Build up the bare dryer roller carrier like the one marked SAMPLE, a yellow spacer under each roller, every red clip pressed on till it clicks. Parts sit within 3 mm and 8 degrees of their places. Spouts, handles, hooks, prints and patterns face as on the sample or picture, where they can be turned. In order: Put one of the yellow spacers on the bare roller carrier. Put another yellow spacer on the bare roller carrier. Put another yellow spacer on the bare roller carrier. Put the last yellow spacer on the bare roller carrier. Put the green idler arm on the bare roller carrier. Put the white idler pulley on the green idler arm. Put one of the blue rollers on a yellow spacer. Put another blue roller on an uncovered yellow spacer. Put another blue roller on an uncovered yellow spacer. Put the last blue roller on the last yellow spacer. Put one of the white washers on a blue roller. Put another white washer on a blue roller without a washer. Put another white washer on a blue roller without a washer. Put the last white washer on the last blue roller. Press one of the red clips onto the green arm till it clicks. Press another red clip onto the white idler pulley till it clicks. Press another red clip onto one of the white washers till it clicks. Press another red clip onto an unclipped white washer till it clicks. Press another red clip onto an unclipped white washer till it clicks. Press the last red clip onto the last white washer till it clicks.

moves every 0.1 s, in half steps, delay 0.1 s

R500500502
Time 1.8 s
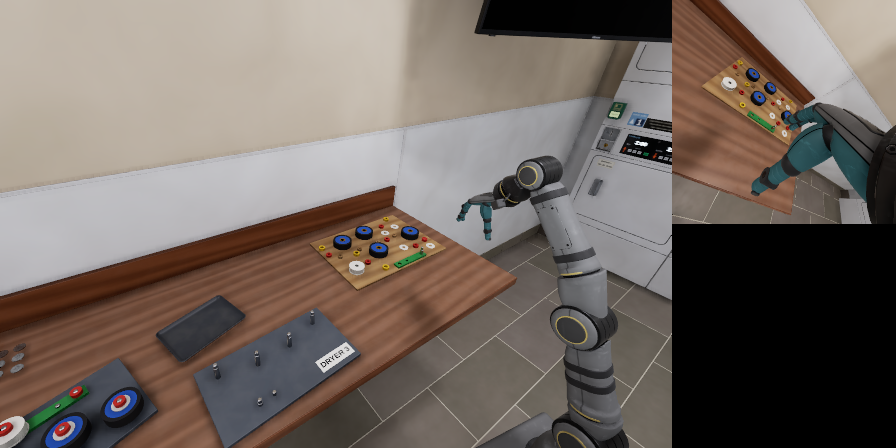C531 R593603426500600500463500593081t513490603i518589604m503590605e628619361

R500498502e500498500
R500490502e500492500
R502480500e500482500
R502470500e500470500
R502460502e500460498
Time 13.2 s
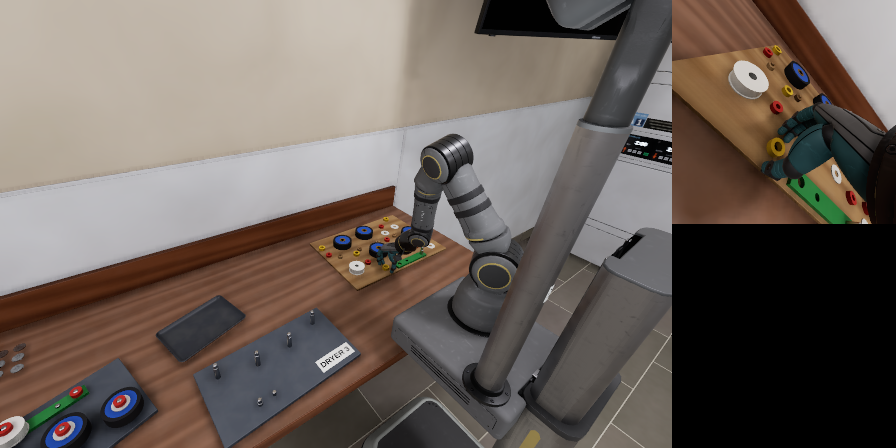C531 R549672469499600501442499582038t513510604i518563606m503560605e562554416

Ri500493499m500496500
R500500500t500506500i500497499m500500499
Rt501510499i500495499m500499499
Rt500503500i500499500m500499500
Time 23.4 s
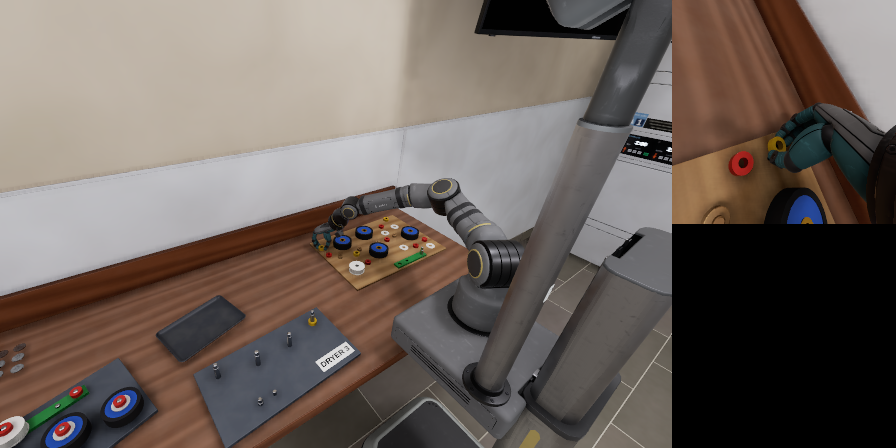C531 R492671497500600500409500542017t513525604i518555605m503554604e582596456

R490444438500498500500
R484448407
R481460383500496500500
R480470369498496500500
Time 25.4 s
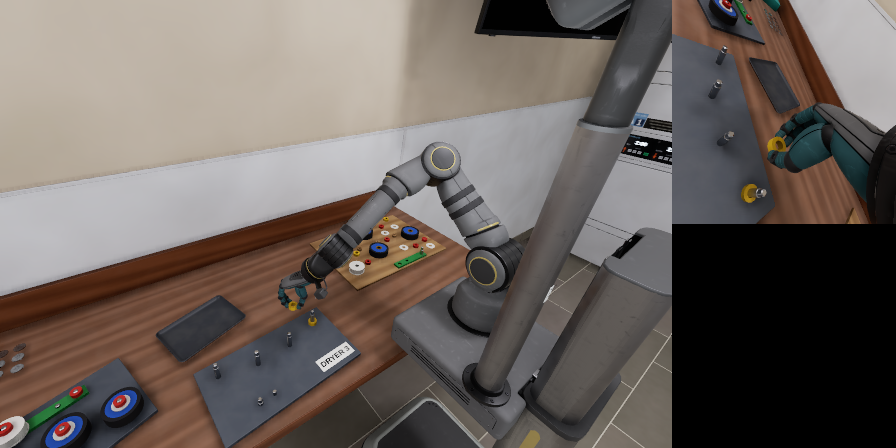C531 R476649397500600500404500528017t513525604i518555605m503554604e560562427

R493532456
R499532478
R500526492
R500516498
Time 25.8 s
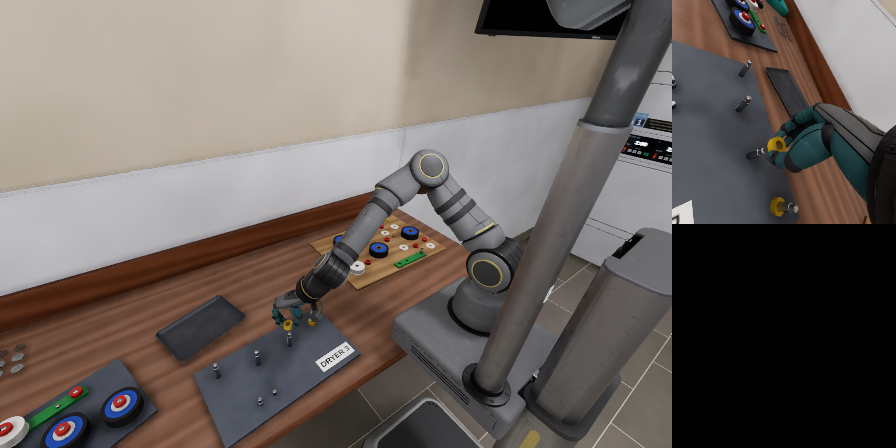C531 R475654387500600501404500527017t513525604i518555605m503554604e554566423

hold
hold
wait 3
R502498504
R502498506
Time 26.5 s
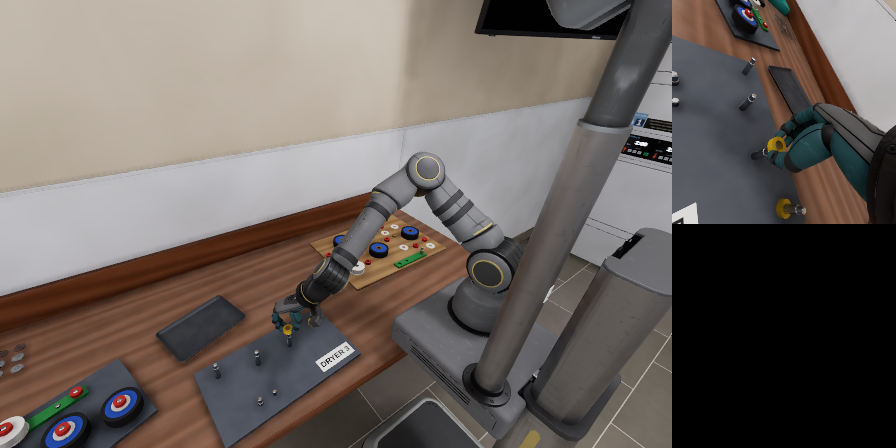C531 R474656386500600500404500527017t513525604i518555605m503554604e552567423

hold
hold
hold
R502502502
R502506502
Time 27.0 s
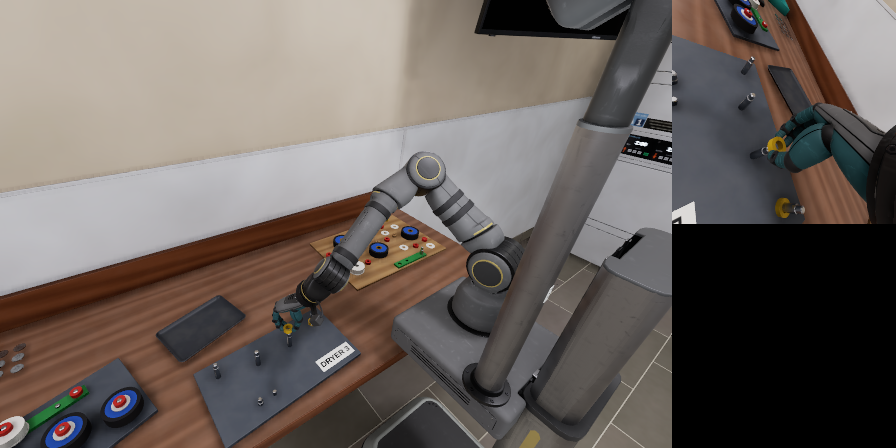C531 R475656387500600500404500527017t513525604i518555605m503554604e553567423

R502514502
R502522500
R502528500
R502532502
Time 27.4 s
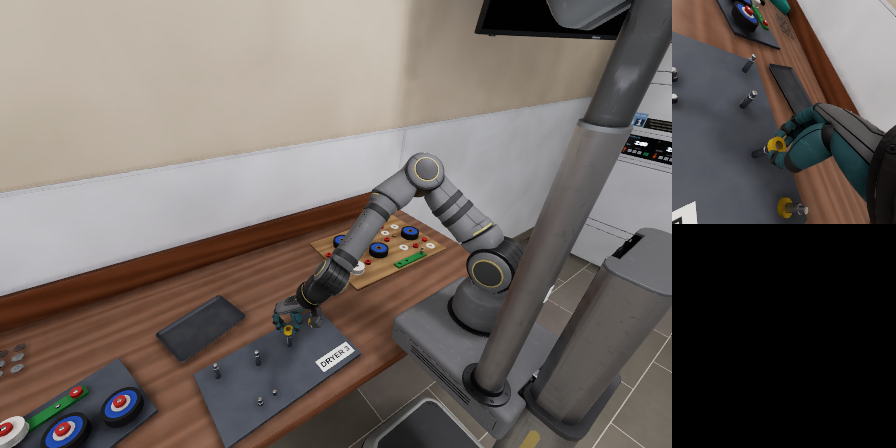C531 R475658387500600500404500527017t513525604i518555605m503554604e552568423

R502540502
R502548502e479534509
R500552502
R500544502t499508498
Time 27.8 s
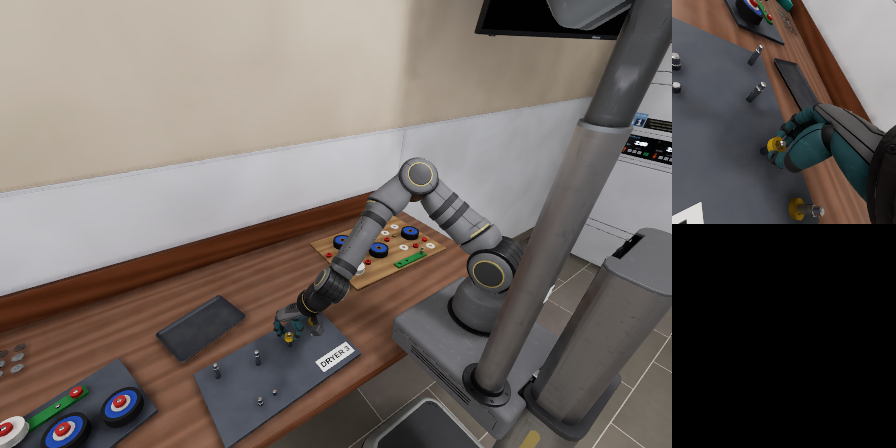C531 R475665387500600500404500527017t513525604i518555605m503553604e549571424

R502528502
R502514502
hold
hold
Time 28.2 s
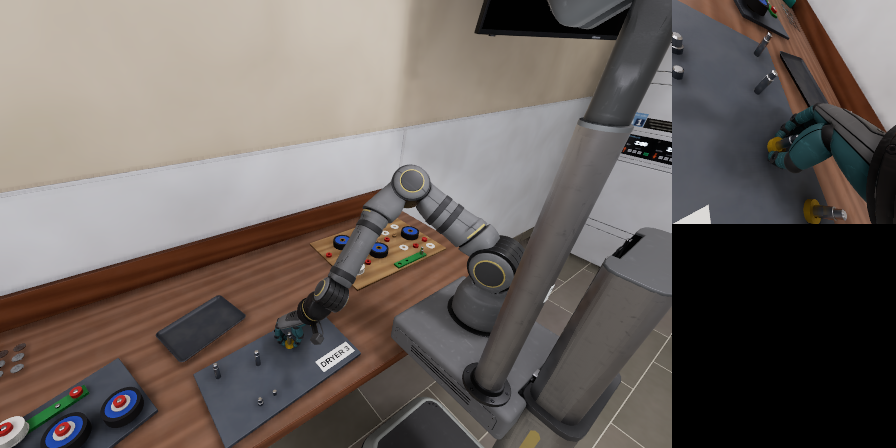C531 R475671387500600500404500527017t512525604i518555605m503553604e546575425

Rt501510497i499492498
Rt501513496i499491497m501497499e499484478
Rt502514496i499490497e497466456
Rm501496499e496454438
Re496454432
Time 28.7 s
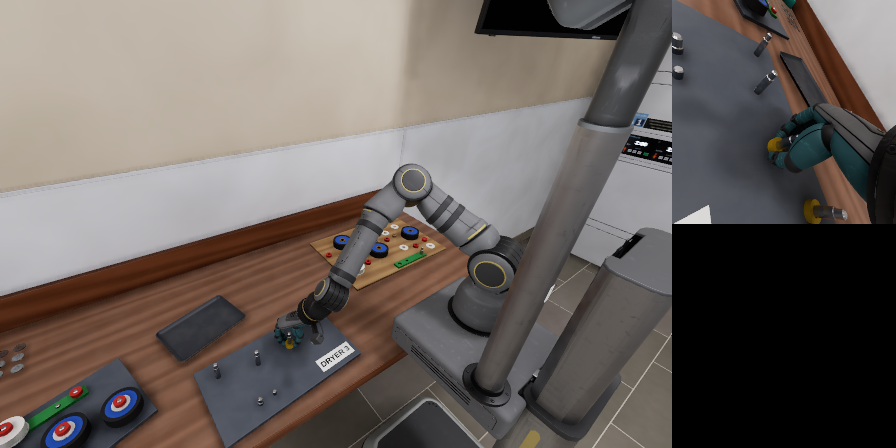C531 R475671387500600500404500527016t512525604i517554605m504553604e546573422

R500502504t501510497i500493498m500497499e498462434
R500500504t500503500i500498500m500499500e499474454
R500496502t500499500i500501500m500501500
R502480502t500499500i500502500m500502500
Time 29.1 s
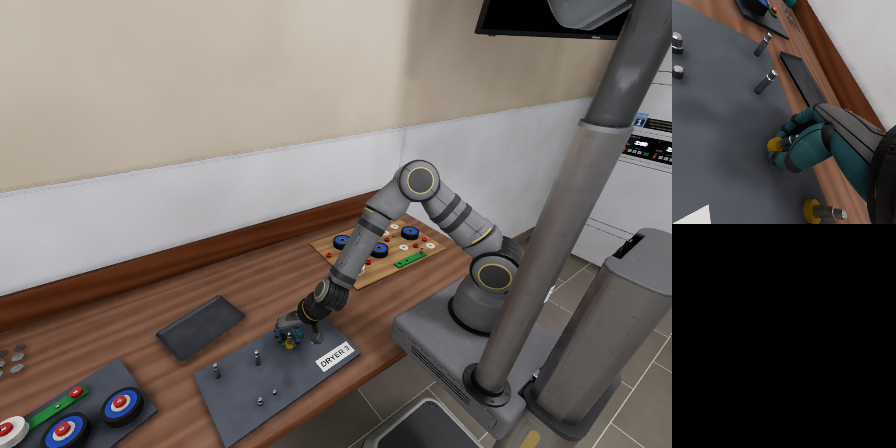C531 R475671387500600500404500527016t512525604i518554605m504553604e546566411

R502460502t500498500i500502500m500503500
R502432502t500498500i500502500m500503500
R504416508t500493500i500506500m500507500
R514414525t500488500i500511500m500512500
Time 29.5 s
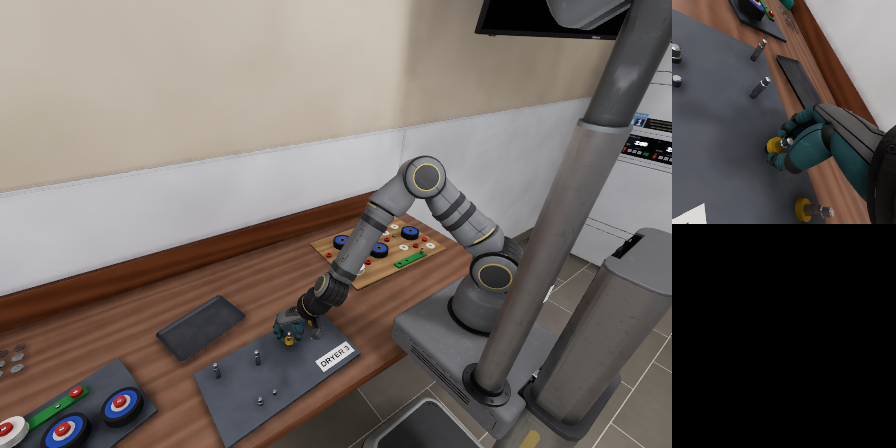C531 R475665387500600500404500527021t512522604i518557605m504556605e549562410

R525428549
R541452580t501493500
R550476603500498500500
R559494619m500501501
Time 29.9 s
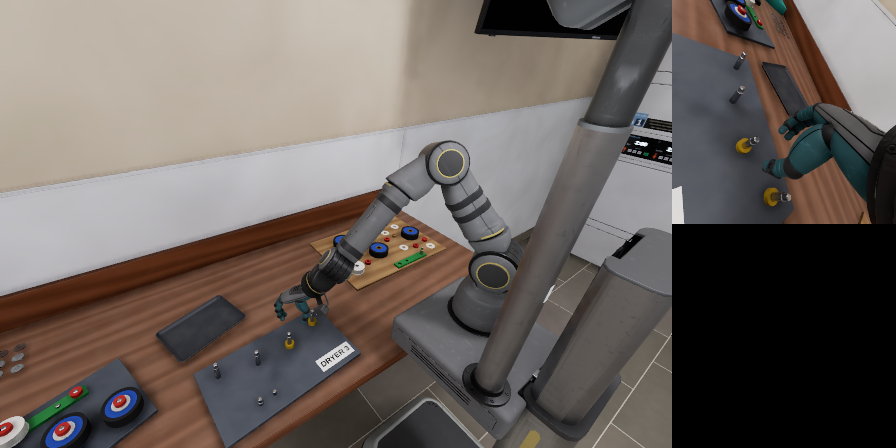C531 R478653393500600500404500527043t512512604i518567605m504567605e559553409

R562504624500496500500
R564510624
R564510624498496498500i500501501
R564512624
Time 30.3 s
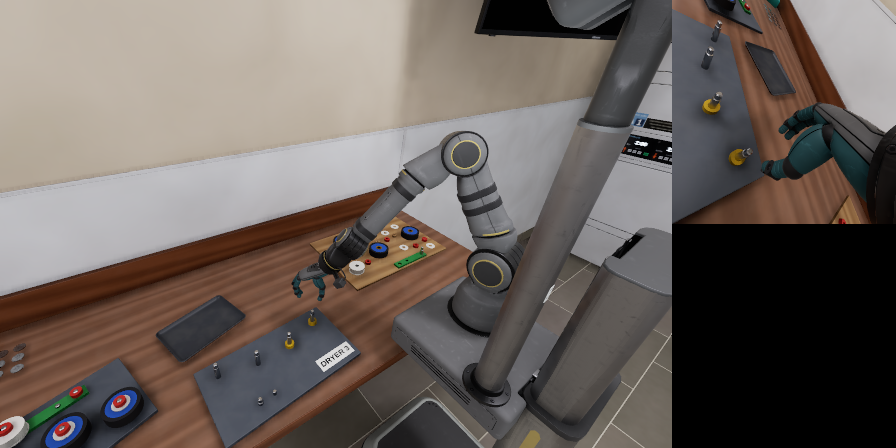C531 R487652414499600501403499525045t513510604i518568605m504568606e568549412

R564510624500496498500
R564512624
R562510624500496500500
R562510622
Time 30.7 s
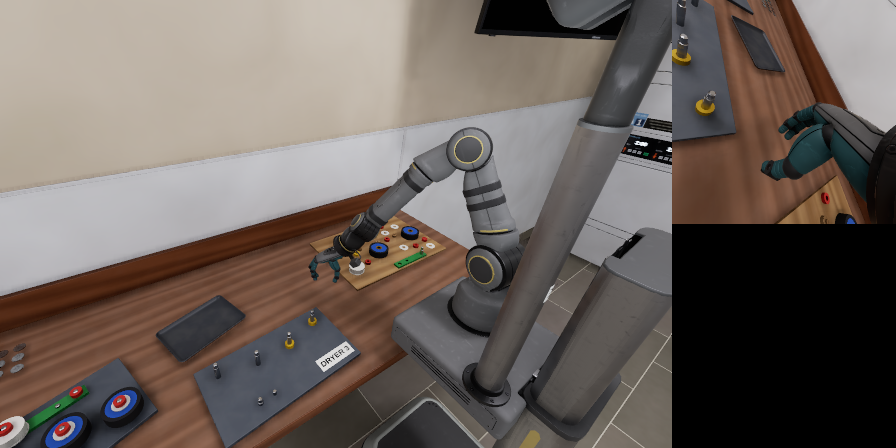C531 R498654434500600500403500523046t513510604i518569606m504568606e575550419

R562510622500496500500
R562510622
R562510624500496500500
R562510624
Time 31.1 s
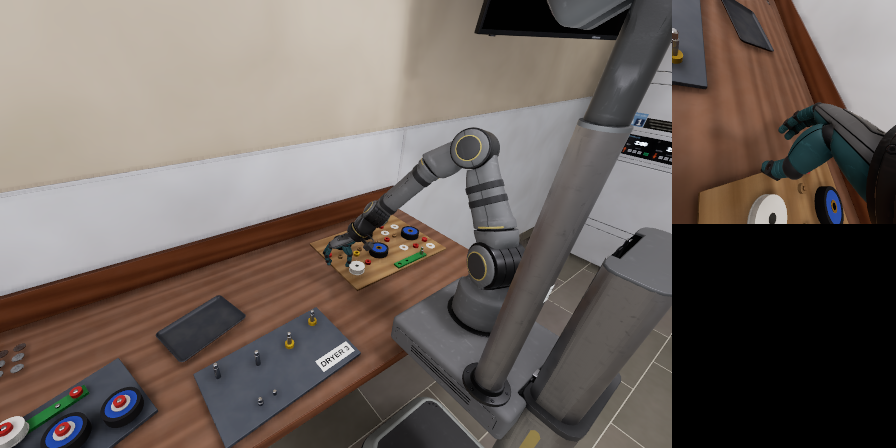C531 R508656455500600500402500521046t513510604i518569606m504568606e582552427

R562512624
R559518621500498500500
R555526611e507540546
R546538589502498500500
